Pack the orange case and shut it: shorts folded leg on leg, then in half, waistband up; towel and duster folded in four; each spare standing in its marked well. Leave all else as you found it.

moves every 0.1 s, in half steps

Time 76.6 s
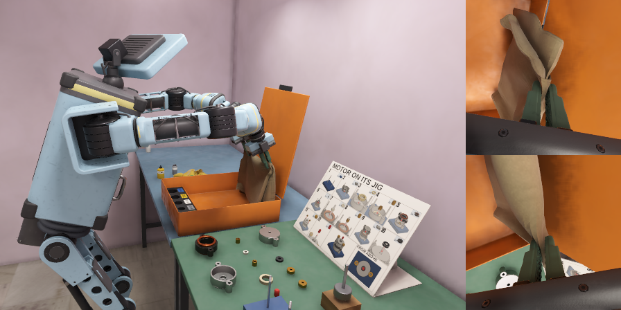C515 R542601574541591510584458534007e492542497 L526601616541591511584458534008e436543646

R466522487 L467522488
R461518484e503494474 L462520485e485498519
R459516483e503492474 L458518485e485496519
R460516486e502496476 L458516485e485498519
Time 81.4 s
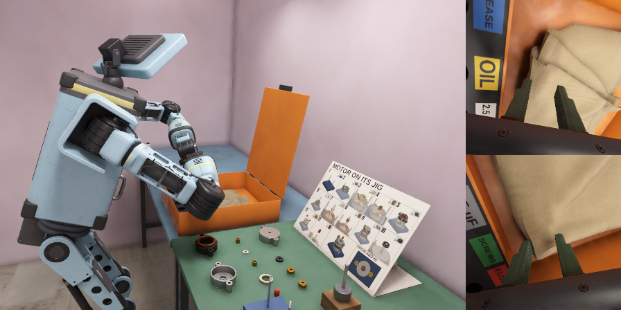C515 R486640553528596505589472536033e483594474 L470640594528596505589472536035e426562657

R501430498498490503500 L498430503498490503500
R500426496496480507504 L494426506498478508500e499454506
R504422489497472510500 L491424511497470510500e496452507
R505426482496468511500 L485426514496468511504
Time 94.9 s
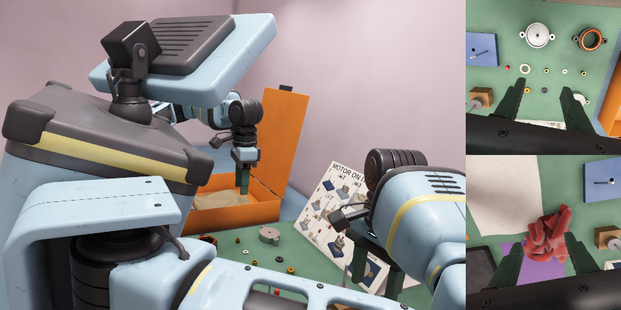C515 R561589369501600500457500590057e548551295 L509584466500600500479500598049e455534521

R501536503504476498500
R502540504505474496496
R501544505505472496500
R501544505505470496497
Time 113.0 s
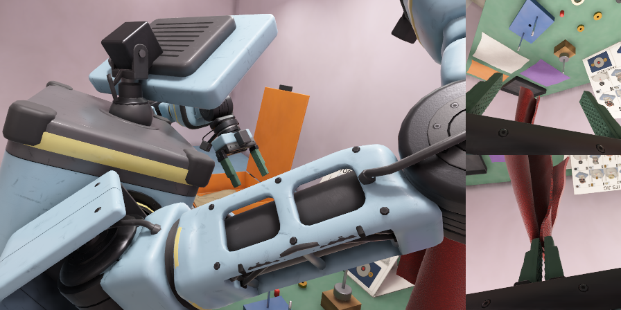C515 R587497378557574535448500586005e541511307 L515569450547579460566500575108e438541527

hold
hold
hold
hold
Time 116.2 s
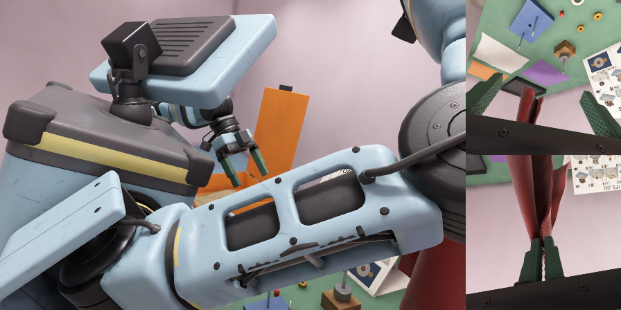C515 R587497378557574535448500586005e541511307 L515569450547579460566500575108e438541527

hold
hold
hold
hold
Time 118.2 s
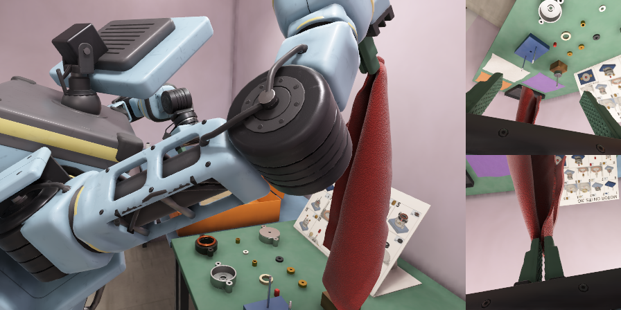C515 R556497400557574535449500586005e510511329 L483569472547579459566500575108e407541549

B477535499
B478533500
B480530500
B482526500
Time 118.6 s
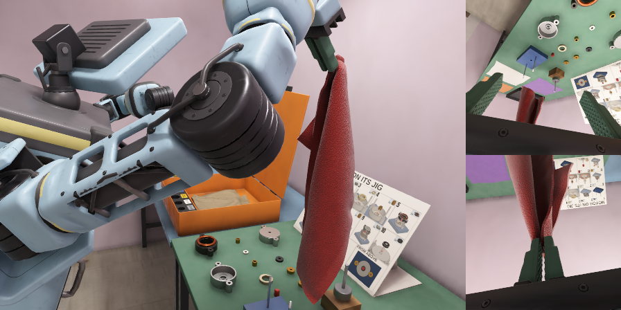C515 R542497410557574534449500586005e496511339 L469569482547579459566500575108e393541559

B486522499
B489517499
B492512500
B495507500
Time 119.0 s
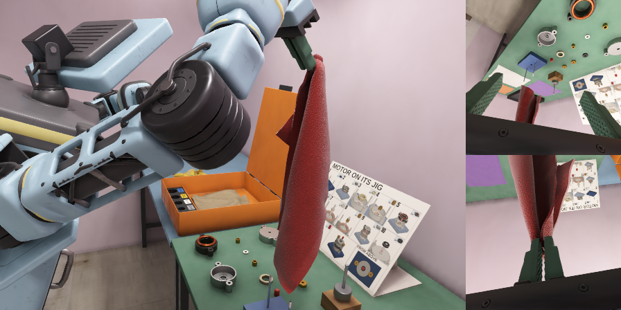C515 R534497415558574534449500586005e488511344 L462569487547579459566500575108e386541565

B498503500
B500502500
B500504500
B500508500
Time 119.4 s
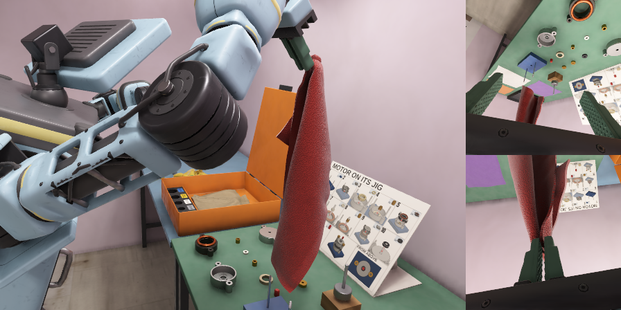C515 R534497416557574534449500586005e487511346 L461569488546579459566500575108e385541566

B500511500
B500514500
B500516500
B500519500
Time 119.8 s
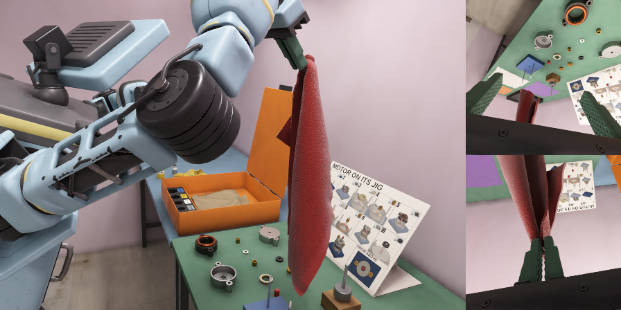C515 R531497421557574534449500586005e485511351 L459569493546579459566500575108e383541571

B500521500
B499524500
B499526500
B500528500
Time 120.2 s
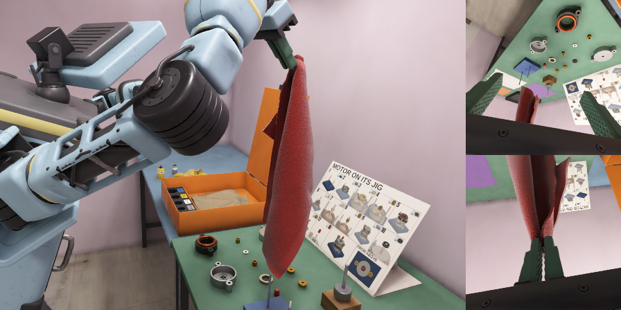C515 R528497431557574534449500586005e481511360 L455569503546579459566500575108e379541581

B500530501
B500532501
B500533500
B500535500
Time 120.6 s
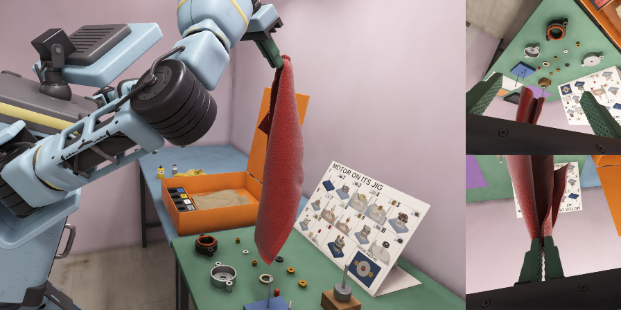C515 R523497444557574535449500586005e477511373 L450569516546579459566500575108e374541594

B500536500
B500538500
B500539500
B500539500
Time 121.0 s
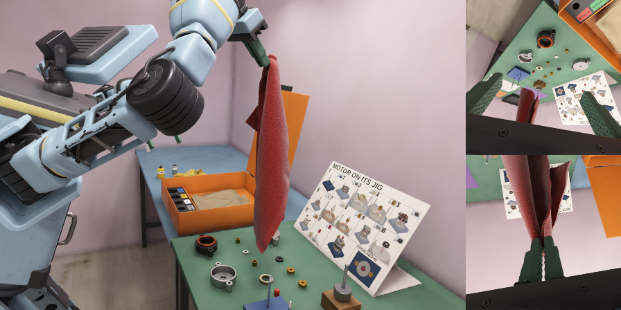C515 R517497459557574535449500586005e471511388 L445569531546579459566500575108e368541609

B500539500
B500540500
B500540501
B500540501
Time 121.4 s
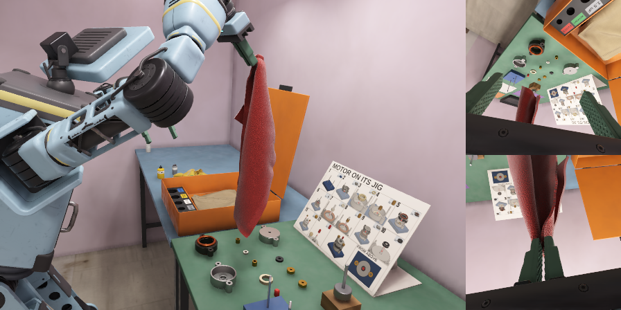C515 R511497475557574535449500586005e465511405 L439569547547579459566500575108e362541625

B500539500
B500539500
B500538500
B500537500
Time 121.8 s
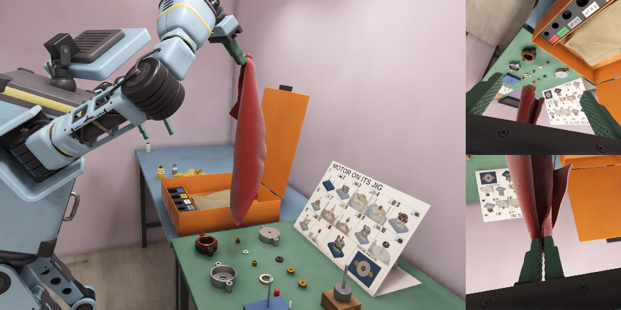C515 R505497491557574535449500586005e459511420 L432569563547579459566500575108e356541641

B500536500
B500534500
B500533500
B500531500
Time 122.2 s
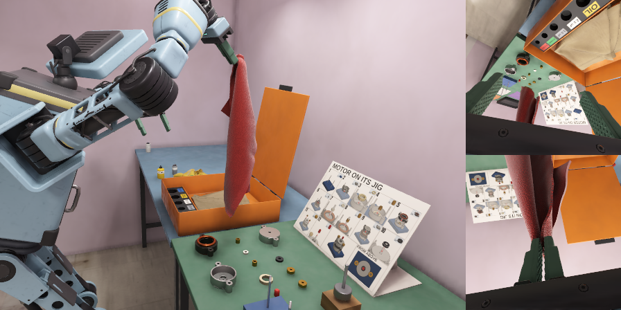C515 R500497505557574535449500586005e454511435 L427569577547579459566500575108e351541655

B500529500
B500527500
L501500498 B500526501
B500523501
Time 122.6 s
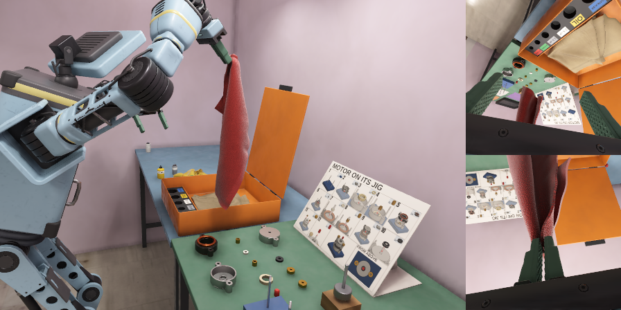C515 R495497517557574535449500586005e449511446 L423569588547579459566500575108e346541666

B500520500
B500518500
B500515500
B500512500
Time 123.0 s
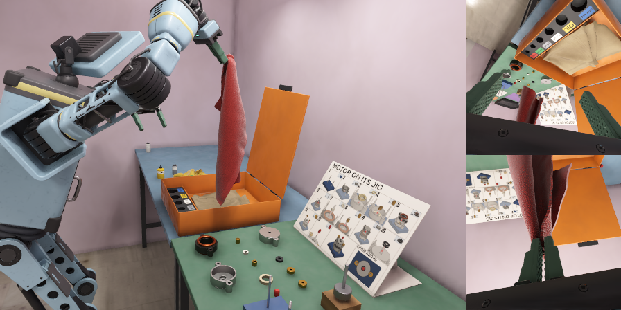C515 R493497524557574535449500586005e447511453 L420570596547579459566500575108e344541673

B500509500
B500506500
B500504500
hold
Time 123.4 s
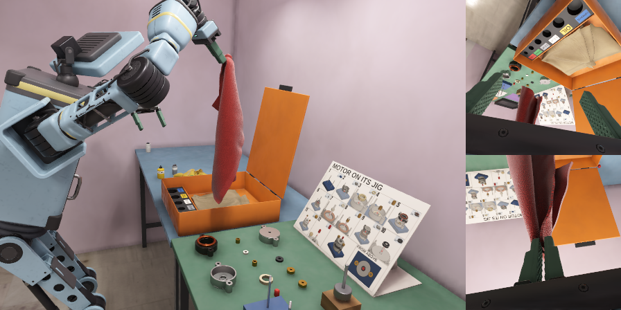C515 R492497527557574535449500586005e445511456 L419570599547579459566500575108e343541676

B502503502
B505506505
B508510507
B510514509
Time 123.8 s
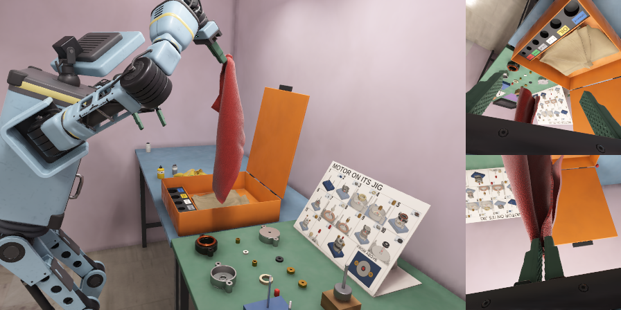C515 R492497531557574536447500585005e447511460 L419569602547579460565500576108e342541679

B512518512
B514522515
B516524516
B518527518
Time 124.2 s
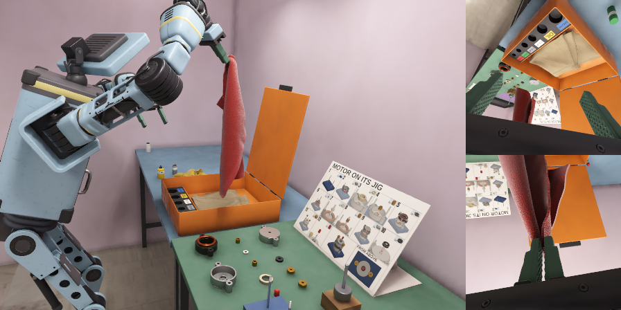C515 R495497548555574538444500583005e452511475 L418569616549579462562500579108e338541689

B520529520
B521532522
B522534523
B524536525
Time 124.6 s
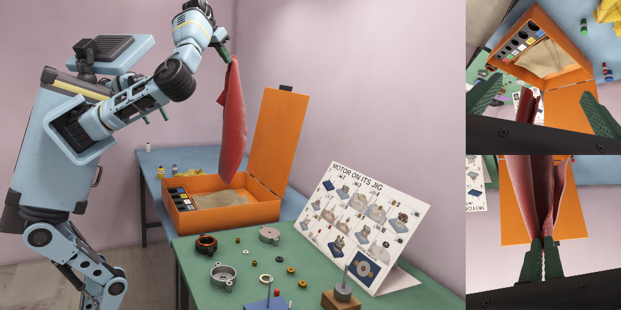C515 R497497574553574541439500579005e459511498 L416569636551579465556500583108e331541705

B525537526
B525539526
B525539526
B526539527
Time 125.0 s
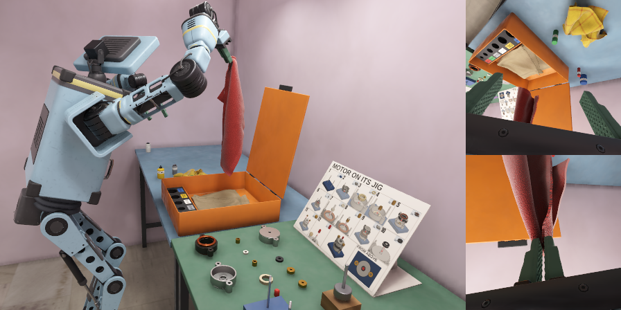C515 R497497606549574545433500574005e465511527 L412570662554579469550500587108e321541723

B526539527
B526539527
B526539527
B525538526
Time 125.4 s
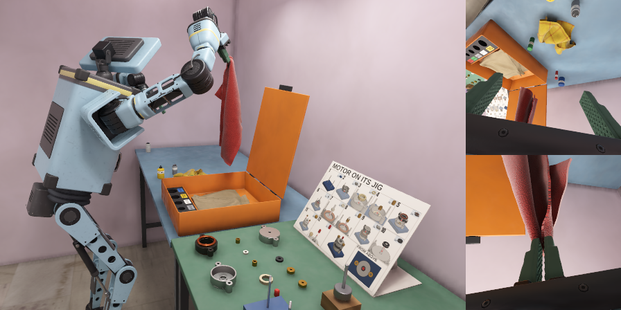C515 R495497638546574549427500569005e470511557 L405570687556579474542500591108e310541740

B524537525
B523535523
B522532522
B520530520
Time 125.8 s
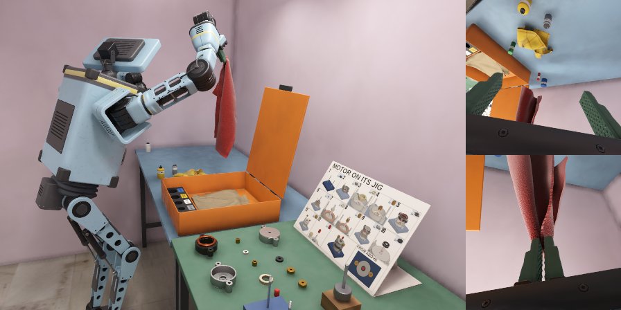C515 R490497667542574552422500563005e471511584 L397570709558579478536500593108e299541755

B518528519
B517525517
B515521515
B513518513
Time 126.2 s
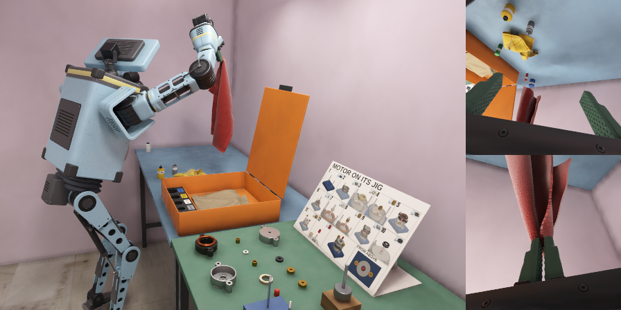C515 R485497687539574554419500559005e471511604 L391570725559579481531500595108e290541766

B510515511
B508512508
B505508505
B503504503
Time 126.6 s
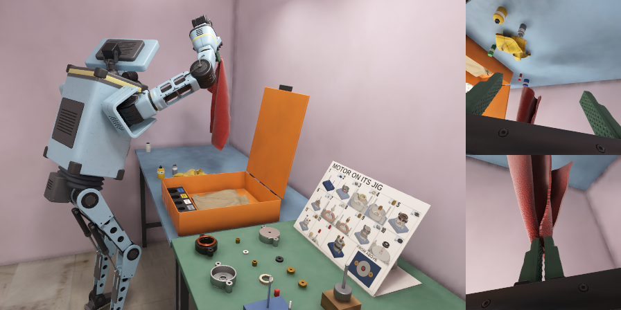C515 R483497697538574555418500557005e471511613 L387570732559579482529500596108e285541770

hold
hold
hold
hold
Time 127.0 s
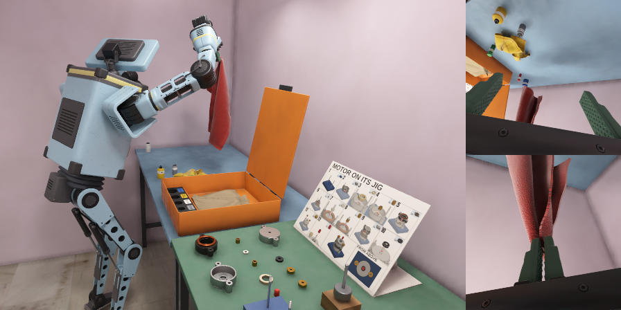C515 R483497697538574555418500557005e471511614 L387569732559579483528500596108e285541771

hold
hold
hold
hold
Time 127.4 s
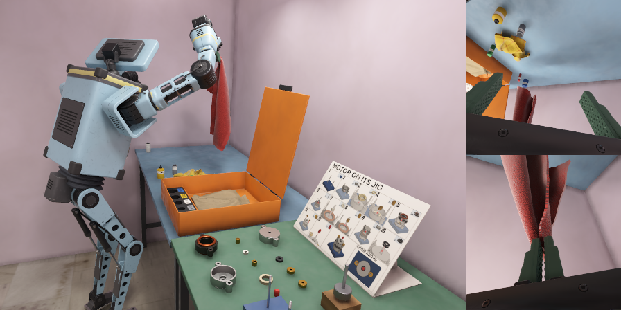C515 R483497697538574555418500557005e471511614 L387569732559579483528500596108e285541771

hold
hold
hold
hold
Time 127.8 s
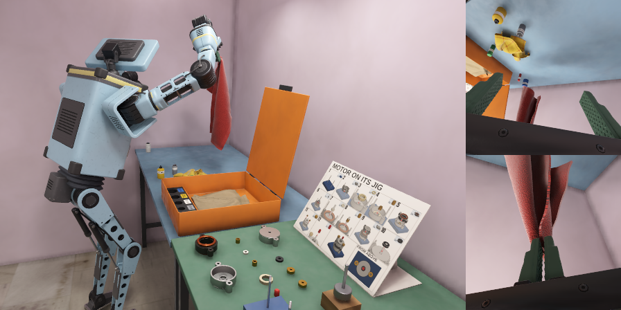C515 R483497697538574555418500557005e471511614 L387569732559579483528500596108e285541771

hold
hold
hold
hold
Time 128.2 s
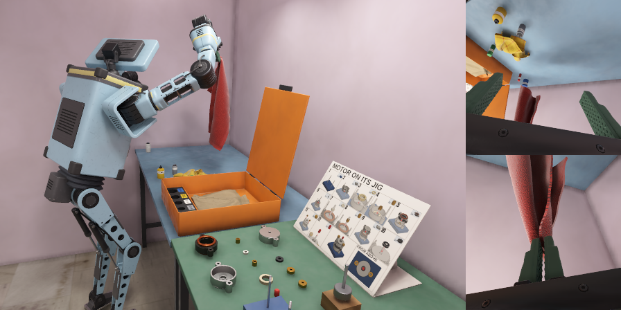C515 R483497697538574555418500557005e471511614 L387569732559579483528500596108e285541771

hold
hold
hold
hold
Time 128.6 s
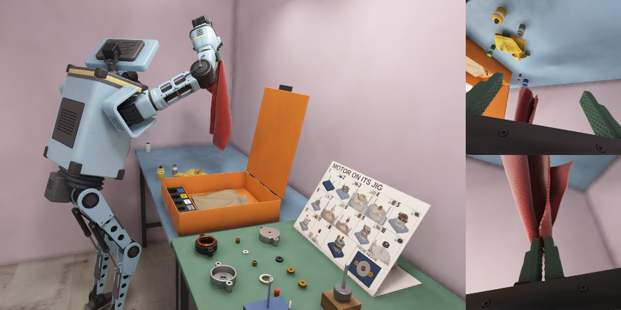C515 R483497697538574555418500557005e471511614 L387569732559579483528500596108e285541771

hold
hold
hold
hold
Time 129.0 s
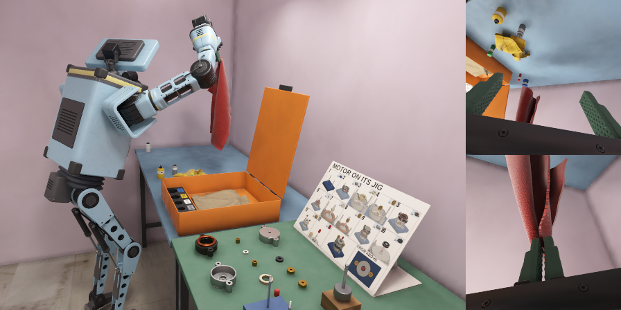C515 R483497697538574555418500557005e471511614 L387569732559579483528500596108e285541771

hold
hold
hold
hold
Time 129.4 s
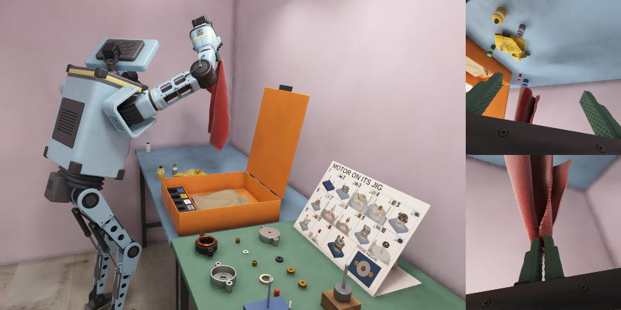C515 R483497697538574555418500557005e471511614 L387569732559579483528500596108e285541771

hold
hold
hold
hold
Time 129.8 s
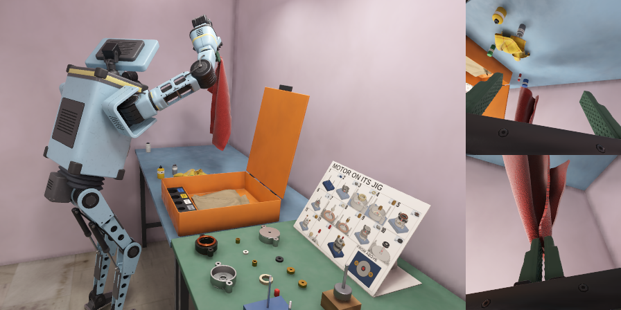C515 R483497697538574555418500557005e471511614 L387569732559579483528500596108e285541771

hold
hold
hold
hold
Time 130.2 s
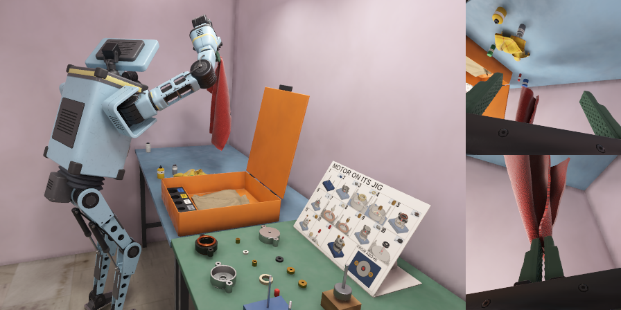C515 R483497697538574555418500557005e471511614 L387569732559579483528500596108e285541771

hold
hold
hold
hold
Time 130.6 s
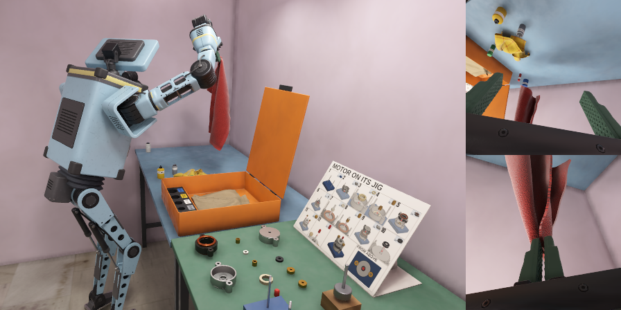C515 R483497697538574555418500557005e471511614 L387569732559579483528500596108e285541771

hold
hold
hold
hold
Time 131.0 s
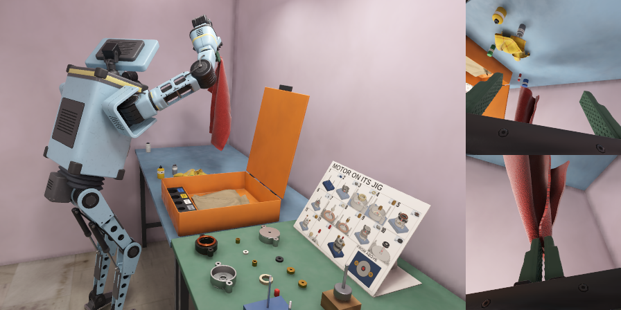C515 R483497697538574555418500557005e471511614 L387569732559579483528500596108e285541771

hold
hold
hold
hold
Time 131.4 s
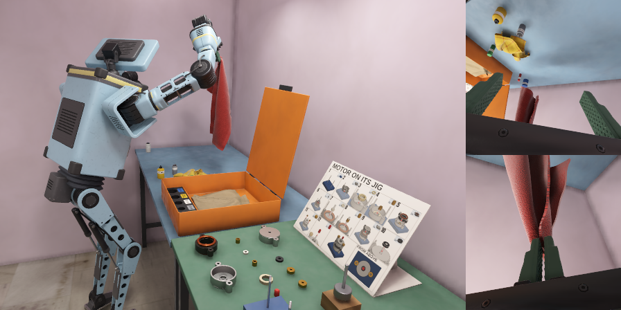C515 R483497697538574555418500557005e471511614 L387569732559579483528500596108e285541771

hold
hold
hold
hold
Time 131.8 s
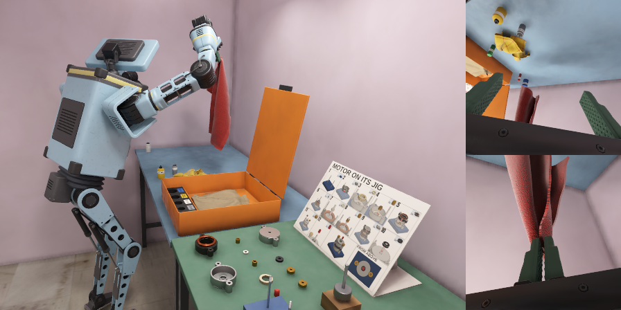C515 R483497697538574555418500557005e471511614 L387569732559579483528500596108e285541771

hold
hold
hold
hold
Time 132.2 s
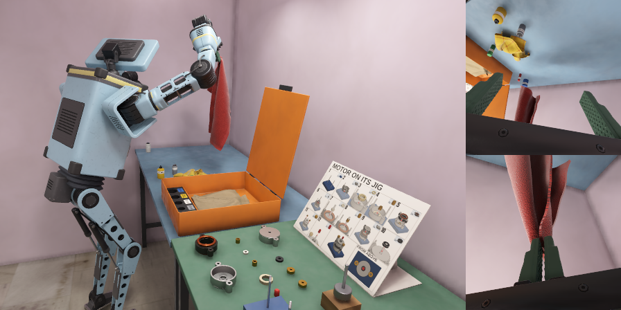C515 R483497697538574555418500557005e471511614 L387569732559579483528500596108e285541771

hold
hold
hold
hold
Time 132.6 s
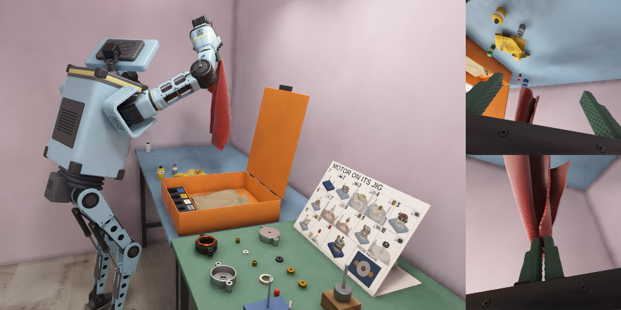C515 R483497697538574555418500557005e471511614 L387569732559579483528500596108e285541771

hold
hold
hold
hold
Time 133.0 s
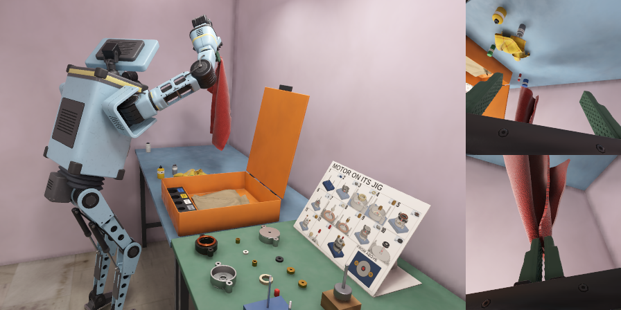C515 R483497697538574555418500557005e471511614 L387569732559579483528500596108e285541771

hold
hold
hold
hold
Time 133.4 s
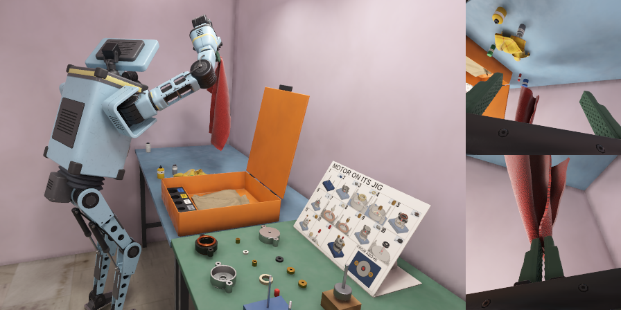C515 R483497697538574555418500557005e471511614 L387569732559579483528500596108e285541771

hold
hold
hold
L511504497499500497500
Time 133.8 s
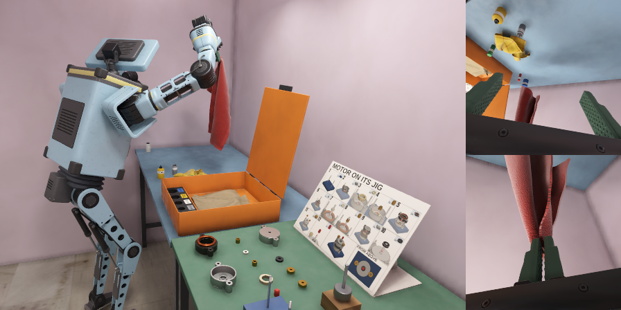C515 R483497697538574555418500557005e471511614 L387569732559579483528500596108e285541771

L522506494499500495495
L534510492498498492500
L547514490496498486491
L558518487496498484500
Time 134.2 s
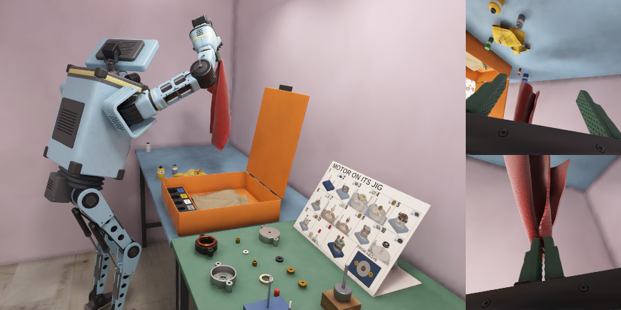C515 R483497697538574555418500557005e471511614 L394572730564574482528500596097e290543772

L566520485495496481494
L567520483495496481500
L567520483495498481494
L568518486495498481500e550522505
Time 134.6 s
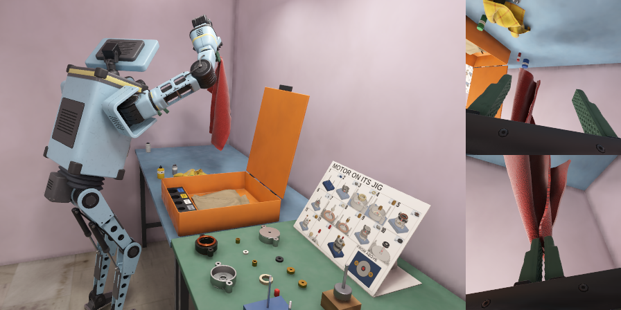C515 R483497697538574555418500557005e471511614 L409576727574564481525500597085e301548774

L568518486495496481494
L566520485498496480500
L566518485496496479494
L568518486495496481500
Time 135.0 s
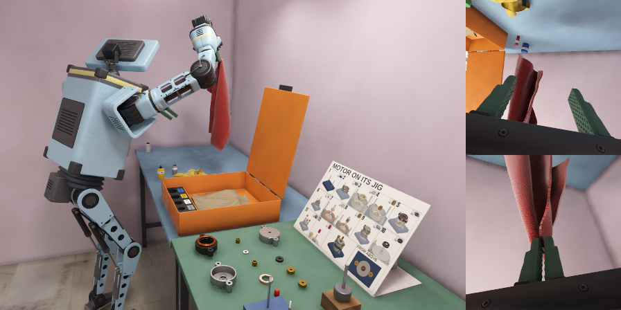C515 R483497697538574555418500557005e471511614 L423580724583553481523499597073e312555774

L566518485495498481494
L566520485495498481500
L566518485495496481495
L561516486497496482500
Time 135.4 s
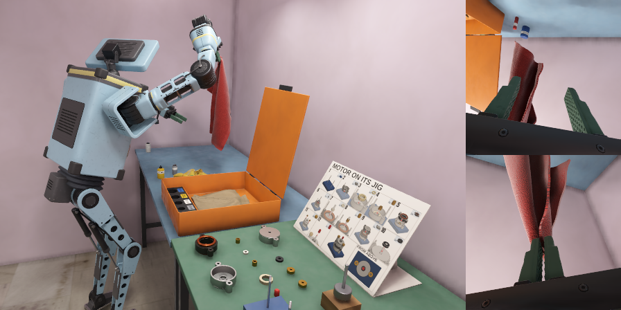C515 R483497697538574555418500557005e471511614 L438584721589540481521500598062e324567772

L551514488497498485500
L536510493497498489500
L525508496498498492500
L513504498
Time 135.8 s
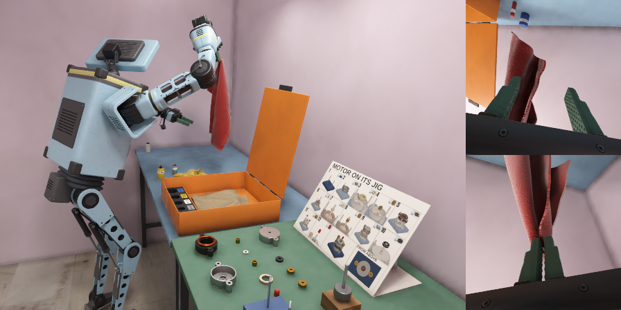C515 R483497697538574555418500557005e471511614 L447587719593532481520500598062e330576768

L505502499499500497497e504500498
L500500500500500500497
hold
L500500500
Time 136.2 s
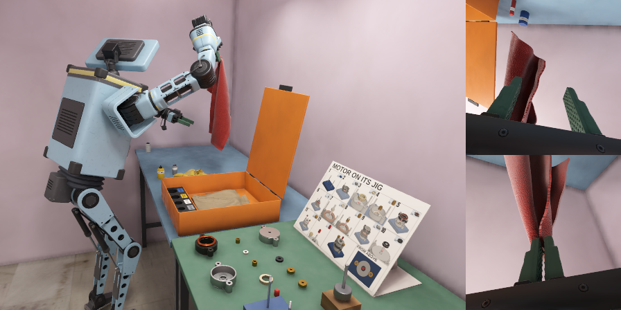C515 R483497697538574555418500557005e471511614 L447587719593531481520500598059e330576768

hold
hold
hold
hold
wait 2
